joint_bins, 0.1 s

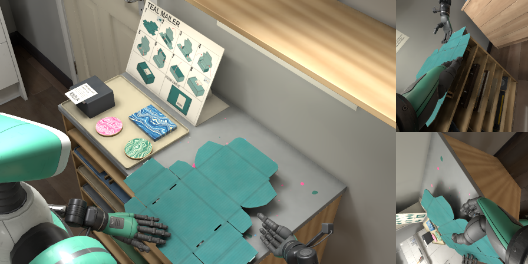R joints 49 37 -41 52 113 -66 58, 608 -201 895, 0 100 0, 50 0 -87, 62, tips 15 9 124, 21 86 125, 4 86 125, -12 86 122, -27 89 109. L joints -12 36 -38 127 -2 -41 8, 329 48 775, 31 -3 -95, -67 70 -24, 29, tips 56 -104 74, 27 -142 99, 4 -154 101, -17 -145 97, -39 -121 88. Torso joints 284. Base. Camera -104 -717 2083, 47 53 -70, 75 -66 1

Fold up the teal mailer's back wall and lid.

128 128 128 128 128 128 128 165 128 128 128 128 128 128 128 128 128 128 128 128 128 128 128 125 126 129 126 120 134 129 76 128 128 128 128 127 126 128 128 128 128 128 128 128 128 128 128 128 128 128
